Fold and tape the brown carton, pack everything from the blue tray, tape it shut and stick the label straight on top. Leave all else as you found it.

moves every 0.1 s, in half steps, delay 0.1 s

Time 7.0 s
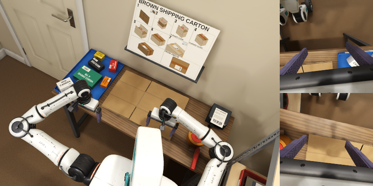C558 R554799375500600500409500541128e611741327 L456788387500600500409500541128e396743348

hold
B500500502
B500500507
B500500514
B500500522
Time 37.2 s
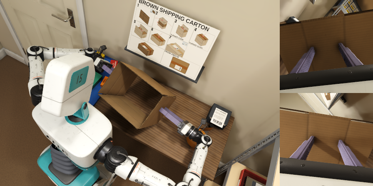C558 R555772394425500566538582543080e567758286 L500773439575500434462418457080e376763467

R491518508462500534500e502496507 L505514491462500534500e506486505
R489528507461500532500 L505522491461500532500
R489536507463500529500 L505532491463500529500
R489544507469498526500 L503540490469502526500
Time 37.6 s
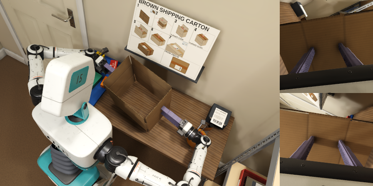C558 R555776394425500566515597517080e568757287 L500776440575500434485403483080e377761467

R489540504478498518500 L503536490479502519500
R489530504488500508500 L505528491490500510500
R489520504495500503500 L505520491495500503500
R491512505 L503512493
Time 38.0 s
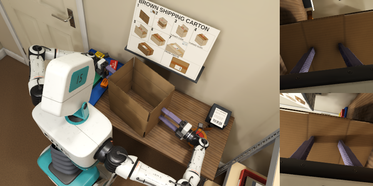C558 R555784394425500566500600501080e569759289 L499784439575500434500400499080e378763467

R496504502 L500504497
R504500495 L493500502
R517500483 L481500513
R527498476 L473500524
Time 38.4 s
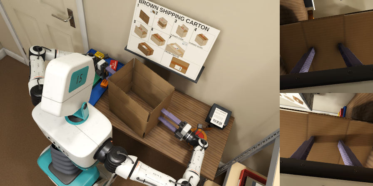C558 R555786394425500566500600500080e569759289 L499786439575500434500400500080e378763467

R518500484 L480500518
hold
hold
hold
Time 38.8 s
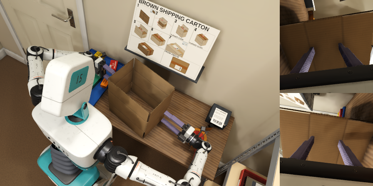C558 R559786390425500566500600500080e568759289 L495786443575500434500400500080e376763466

R500496500 L500498500
R500484500e502484501 L500486500e502482501
R500470500e502468501 L500470500e502466501
R500458500e500462500 L498458499e500462500
R500454500e500460497 L500452500e498460499
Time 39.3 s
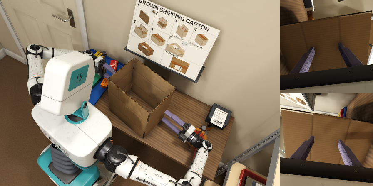C558 R559782391425500566500600500080e568756289 L495782443575500434500400500080e376759466

R500456500e500460500 L500456500e500458500
R500458500e500458500 L500460500e500458500
R500458500e500458500 L500458500e500458500
R500458500e500458500 L500460500e500460500
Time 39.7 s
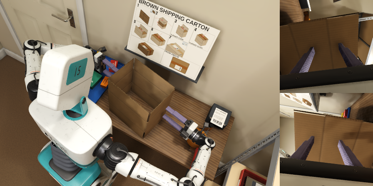C558 R559772390425500566500600500080e568747288 L495772443575500434500400500080e375750466

R500460500e500460500 L500460500e500460500
R500462500e500460500 L500462500e502460501
R500466500e500464500 L500464500e502464501
R500468500e500468500 L500468500e500470500
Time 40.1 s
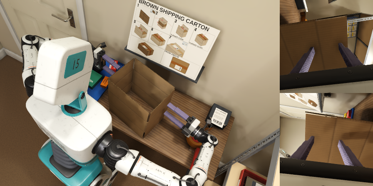C558 R559763390425500566500600500080e568738288 L495763443575500434500400500080e376741466

R500472500e500470500 L500472500e503472500
R498482499e502472504 L500482500e503474500
hold
hold
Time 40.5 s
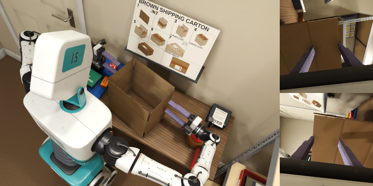C558 R559757390425500566500600500080e568731288 L495757443575500434500400500080e376734466

hold
hold
hold
R510494500518498481540 L485494496523506488540
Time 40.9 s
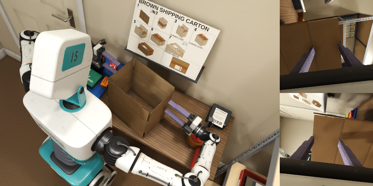C558 R559757390425500566500600500080e568730289 L495757443575500434500400500080e376734466

R523490500533494462500 L472490493543510476500
R524488502538492456500 L469490490550512471500
R520488504540492458500 L473490489550512471500
R519492505540494458500 L476490488550512471500
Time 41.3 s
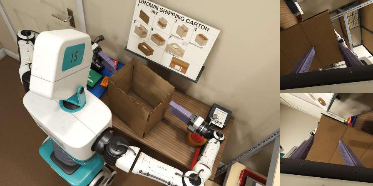C558 R562755390423505564522595520094e570731291 L490756441572506430484404475080e373733465

R518494507538494456500 L479490485551512469500
R515494507538494456500 L481492485551512469500
R512494510538492456500 L484494485550510471500e479486491
R510496513537492458500 L485496483548510469500e479482491
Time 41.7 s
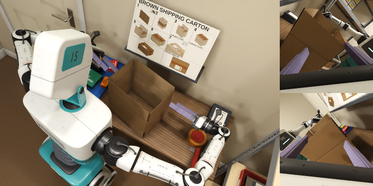C558 R566754392423512562550573547120e570731294 L486754438568517429460427444120e369731464

R509496515537494458500 L487496481548512469500e482488490
R505498517538494456500 L490496481550512471500
R499498517538492456500 L492498478550510471500
R496500517538492456500 L495500475548510469500
